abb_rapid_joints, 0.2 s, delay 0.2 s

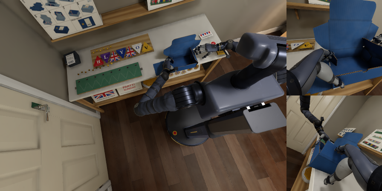R joints 30 52 -53 92 141 -46 -96, 472 -128 832, 12 63 -77, 14 75 64, 96, tips 15 -12 123, 22 106 124, 4 106 125, -12 107 122, -28 104 102. L joints 10 48 -46 117 5 -30 85, 467 104 803, 20 -64 -74, -98 -7 -20, 96, tips 15 10 124, 25 -108 123, 4 -102 125, -12 -97 121, -28 -98 106. Torso joints 678. Base. Camera -86 407 1806, 33 2 -94, -24 -97 -10
T_ROB_R: MoveAbsJ [29.7,52.1,-52.9,91.7,140.9,-46.2,-96.0], vmax, fine, tool0;
T_ROB_R: g_MoveTo 96.0;
T_ROB_R: Set_thumb [15.5,-12.0,122.5];
T_ROB_R: Set_index [21.6,105.7,124.1];
T_ROB_R: Set_middle [3.8,105.9,125.4];
T_ROB_R: Set_ring [-12.4,107.0,121.7];
T_ROB_R: Set_little [-28.1,103.9,102.5];
T_ROB_L: MoveAbsJ [9.6,48.5,-46.1,117.4,5.4,-29.9,85.5], vmax, fine, tool0;
T_ROB_L: g_MoveTo 96.0;
T_ROB_L: Set_thumb [15.3,9.6,123.8];
T_ROB_L: Set_index [24.5,-108.2,123.4];
T_ROB_L: Set_middle [3.9,-101.7,125.4];
T_ROB_L: Set_ring [-12.3,-97.4,121.1];
T_ROB_L: Set_little [-27.5,-97.7,105.6];
Set_torso [677.5];
Set_base [0.0,0.0,0.0];

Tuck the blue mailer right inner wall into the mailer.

T_ROB_R: MoveAbsJ [29.6,51.2,-52.8,91.6,140.9,-45.8,-96.0], vmax, fine, tool0;
T_ROB_R: g_MoveTo 92.1;
T_ROB_R: Set_thumb [15.5,-2.0,124.5];
T_ROB_R: Set_index [20.6,97.7,125.1];
T_ROB_R: Set_middle [3.8,101.9,125.5];
T_ROB_R: Set_ring [-12.4,103.0,121.7];
T_ROB_R: Set_little [-28.1,100.9,104.5];
T_ROB_L: MoveAbsJ [10.8,48.6,-47.4,116.7,7.2,-30.5,85.0], vmax, fine, tool0;
T_ROB_L: g_MoveTo 84.7;
T_ROB_L: Set_thumb [15.1,8.5,124.6];
T_ROB_L: Set_index [20.5,-102.3,125.6];
T_ROB_L: Set_middle [3.9,-101.9,125.4];
T_ROB_L: Set_ring [-12.3,-97.2,121.2];
T_ROB_L: Set_little [-27.4,-97.7,105.6];
